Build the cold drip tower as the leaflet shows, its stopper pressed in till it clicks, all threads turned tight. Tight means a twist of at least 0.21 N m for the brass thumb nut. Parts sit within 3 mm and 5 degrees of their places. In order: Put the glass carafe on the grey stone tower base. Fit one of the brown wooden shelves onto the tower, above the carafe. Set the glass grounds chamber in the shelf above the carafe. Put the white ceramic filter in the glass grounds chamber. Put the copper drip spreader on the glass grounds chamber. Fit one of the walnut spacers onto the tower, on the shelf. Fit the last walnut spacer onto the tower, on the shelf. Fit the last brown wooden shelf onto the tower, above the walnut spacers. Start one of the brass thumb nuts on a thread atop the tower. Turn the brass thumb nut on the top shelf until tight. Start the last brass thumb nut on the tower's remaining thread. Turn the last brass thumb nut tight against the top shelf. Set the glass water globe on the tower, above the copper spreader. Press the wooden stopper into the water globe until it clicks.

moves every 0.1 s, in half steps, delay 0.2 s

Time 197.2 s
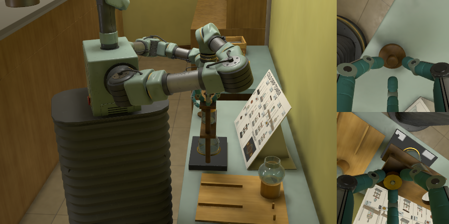C525 R532658619500600500510500600030t500477646i520511647m480512646e543609550 L538716738500600500553500585034t500525646i521487646m478487647e475649768

hold
hold
R498498498500492500500
R498498498500454500500
R498496498500412500500
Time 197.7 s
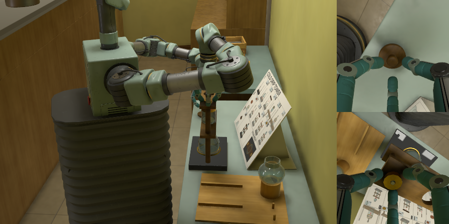C525 R532658619500600500510500600037t500474646i523513647m477513647e543609550 L538716738500600500553500585034t500525646i521487646m478487647e475649768

R498496498500376500500
R498496498500360500500
R496498498500352500500
R498498498500350500500
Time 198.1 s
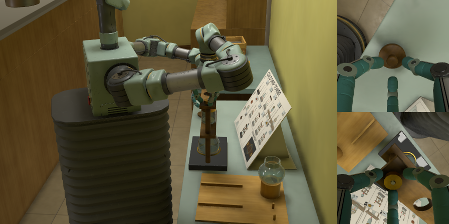C525 R532658619500600500475500597037t500474646i523514647m477513647e543607550 L538716738500600500553500585034t500525646i521487646m478487647e475650768

R498498498500350500500
R498498498500350500500e492474500
R498498498500348500500
R496498498500348500500
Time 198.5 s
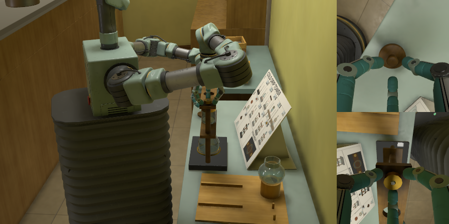C525 R532658619499600500413500550037t500474646i523514647m477513647e542604550 L538716738500600500553500585034t500525646i521487646m478487647e475649768

R496498498500348500500
R498498498500348500500
R498498498500348500500
R498498498500350500500
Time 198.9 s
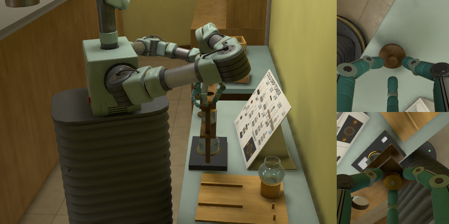C525 R532658619500600499404500472037t500474646i523514647m477513647e541600550 L538716738500600500553500585034t500525646i521487646m478487647e475649768

R498498498500350500500
R498498498500350500500
R498498498500348500500
R498498498500348500500
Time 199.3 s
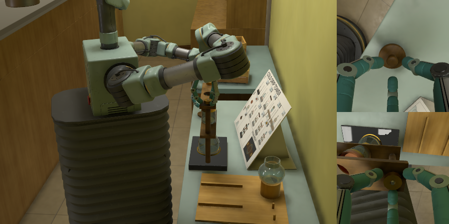C525 R532658619500600499453499412037t500474646i523514647m477513647e540598550 L538716738500600500553500585034t500525646i521487646m478487647e475649768

R498498498500348500500
R498498498500348500500
R498498498500348500500
R498498498500348500500
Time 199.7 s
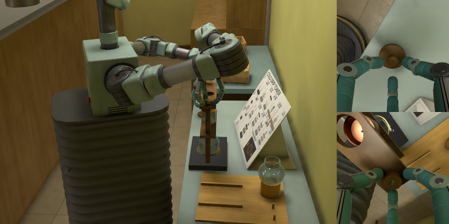C525 R532658619501600499532499405037t500474646i523514647m477513647e539596550 L538716738500600500553500585034t500525646i521487646m478487647e475649768

R498498498500350500500
R498498498500350502500
R498496498500350500500
R498496498500348500500e494488500
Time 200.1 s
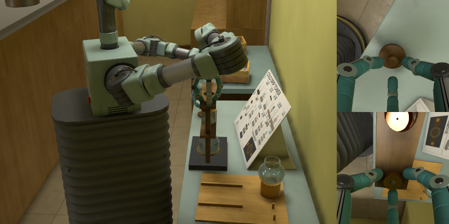C525 R532658619501600500590499457037t500474646i523514647m477513647e538594549 L538716738500600500553500585034t500525646i521487646m478487647e475649768

R498496498500348500500
R498498498500356500500
R498498498500394500500
R498498500500436500500
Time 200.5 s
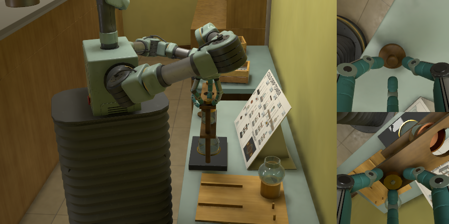C525 R532658619501600501594499535037t500474646i523514647m477513647e537592549 L538716738500600500553500585034t500525646i521487646m478487647e475649768

hold
hold
R498498498
hold
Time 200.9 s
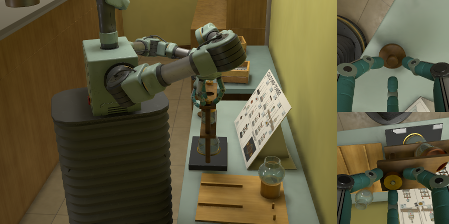C525 R532658619500600500568500573037t500474646i523514647m477513647e537592549 L538716738500600500553500585034t500525646i521487646m478487647e475649768

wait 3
Rt500504500i495497500m504498500
hold
Rt500504500i495497500m504498500
Rt500504500i495497500m504497500
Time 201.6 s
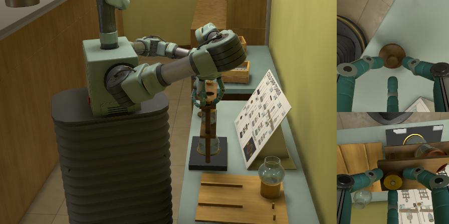C525 R532658619500600500567500574036t500474646i523513647m477513647e537592549 L538716738500600500553500585034t500525646i521487646m478487647e475649768

Rt500504500i495497499m504497500
Rt500504500i499500499m504497500
Rt500503499i493496497m505497498
Rt500511494i483490491m516491491
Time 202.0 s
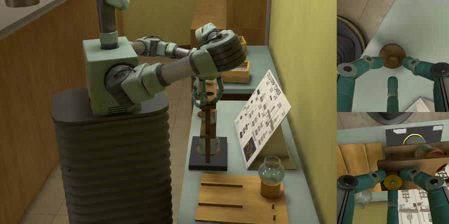C525 R532658619500600500567500574026t500479647i518510647m481510647e537592549 L538716738500600500553500585034t500525646i521487646m478487647e475649768

Rt500515492i478487487m521488487
Rm520489488
R498498498500524500500i480488488m519489489
R498496498500564500500
R498496498500602500500
R498496498500626500500
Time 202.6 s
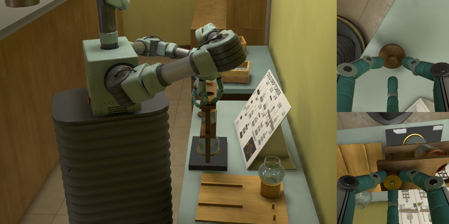C525 R532658619500600500569500573022t500481646i516510646m484510646e537592549 L538716738500600500553500585034t500525646i521487646m478487647e475649768

R498498498500638500500e502504500
R498498498500642500500
R496496498500644500500
R496496498500644498500
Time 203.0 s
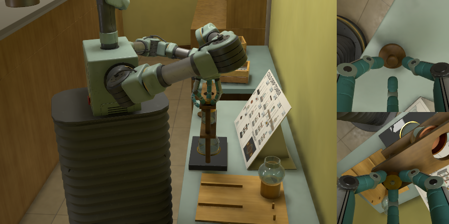C525 R532658619500600500597500523022t500481646i517510646m484510646e537593549 L538716738500600500553500585034t500525646i521487646m478487647e475649768

R498498498500644498500
R498498498500644498500
R498496498500644500500i480488489m517488489
R498496498500644500500
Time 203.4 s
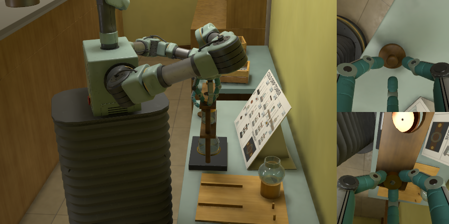C525 R532658619501600500586499449022t500481646i517510646m484510646e538594549 L538716738500600500553500585034t500525646i521487646m478487647e475649768

R498496498500644500500
R498496498500644500500
R498498500500644500500
R498498500500644498500
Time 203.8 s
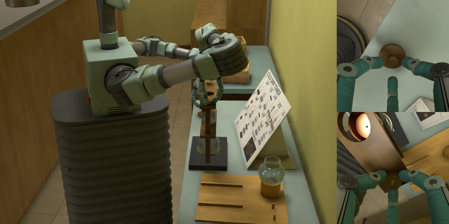C525 R532658619500600499517499402022t500480646i517509646m484510646e539596550 L538716738500600500553500585034t500525646i521487646m478487647e475649768

R498496500500644498500
R498496500500644500500e504508502
R498496498500644500500t500517492i478487487m520486487
R498496498500644500500t500515493i480489489m517487489
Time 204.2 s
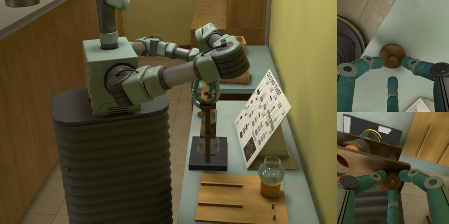C525 R532658619500600499453499412022t500480646i517509646m484510646e540598550 L538716738500600500553500585034t500525646i521487646m478487647e475649768

R498496498500644500500t500517492i478487487m520486487
R498498498500644500500t500515493i480489489m517487489
R500496498500622500500
R500496498500580500500t500516492i479489487m518485488
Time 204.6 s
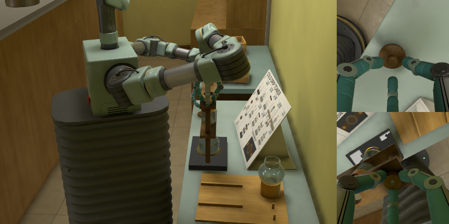C525 R532658619499600499402499478022t500481646i517509647m484510646e541600550 L538716738500600500553500585034t500525646i521487646m478487647e475649768

R498496498500542500500t500518491i476488485m520483486
Rt500520490i473487483m522481484
Rt500521489i471487482m522480483
hold
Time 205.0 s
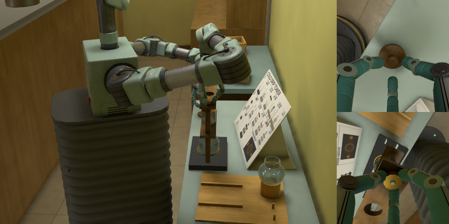C525 R532658619499600500402499520022t500481646i518508647m485511646e541602550 L538716738500600500553500585034t500525646i521487646m478487647e475649768

hold
R500496496500522500500
R500496496500540500500
R500496496500542500500
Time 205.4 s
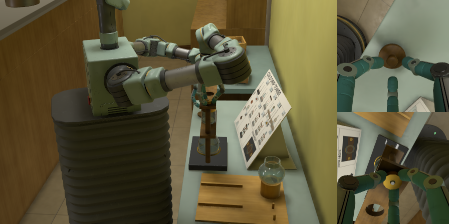C525 R532659619499600499403499523022t500481646i517508647m485511646e541602550 L538716738500600500553500585034t500525646i521487646m478487647e475649768

hold
Ri471488482m521479483
R498496496
hold
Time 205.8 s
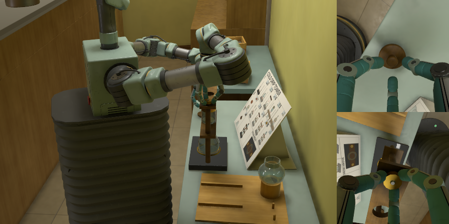C525 R532658619499600499408499539022t500481646i518508647m485511646e541603550 L538716738500600500553500585034t500525646i521487646m478487647e475649768

Rm520478483
R498496496500504500500
R498496496500518500500
R498496496500532500500
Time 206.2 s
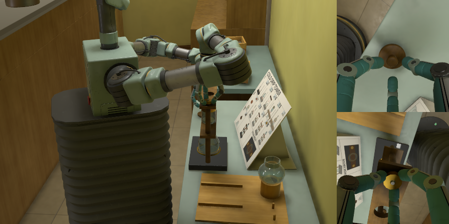C525 R532658619499600500409499541022t500481646i517508647m485511646e542603550 L538716738500600500553500585034t500525646i521487646m478487647e475649768

R498496496500530500500t501521489i470489482m520477483
hold
hold
R498496496500506500500
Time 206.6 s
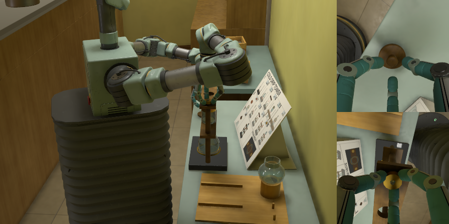C525 R532659619499600500414499550022t500481646i517508647m485511646e542603550 L538716738500600500553500585034t500525646i521487646m478487647e475649768

Rt501521489m519476483
hold
R498496496500506500500
R498496496500518500500
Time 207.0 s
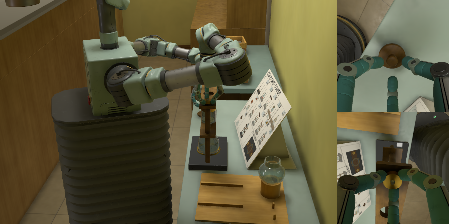C525 R532659619499600499416499554022t500481646i517508647m485511646e542603550 L538716738500600500553500585034t500525646i521487646m478487647e475649768

R498496496500532500500
R498496496500532500500t501521489i470490482m519475483
hold
hold
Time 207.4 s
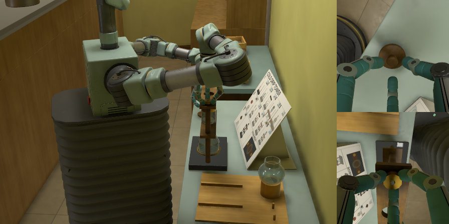C525 R532659619499600499419500559022t500481646i517508646m485511646e542603550 L538716738500600500553500585034t500525646i521487646m478487647e475649768

hold
hold
Rt501521489i470490482m518474482
Rt501516492i478491488m517482487
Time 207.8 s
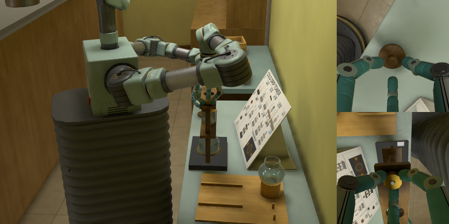C525 R532658619499600500425500566022t500481646i517508646m485510646e542604550 L538716738500600500553500585034t500525646i521487646m478487647e475649768

Rt500506498i492497497m505493497
Rt500499500i501500500m500501500
Rt500498500i502501500m498501500
R498498496t500497500i502502500m497501500
